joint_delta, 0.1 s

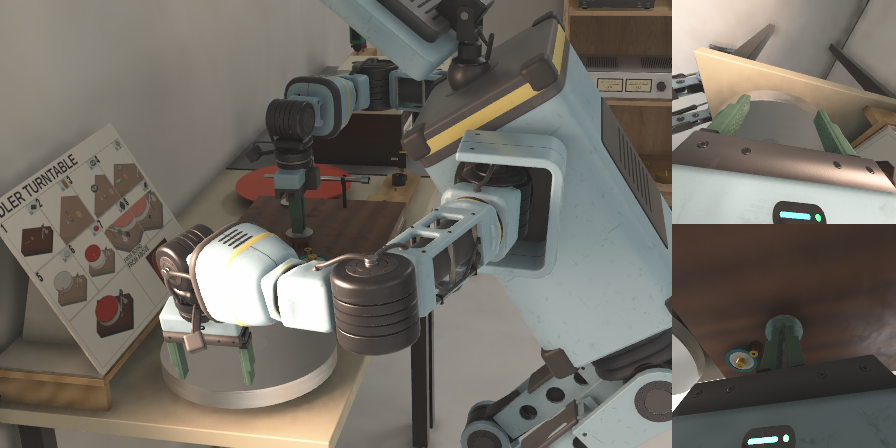R joints 119 32 -86 109 89 -93 77, 469 -110 118, -1 0 -100, 0 -100 0, 6. L joints 125 77 -97 109 100 -79 121, 457 390 100, 1 -22 -98, 100 2 1, 90. Torso joints 332. Base. Camera -40 1573 856, 23 -89 -39, -97 -23 -5

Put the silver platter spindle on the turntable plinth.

R499501498504493502503524
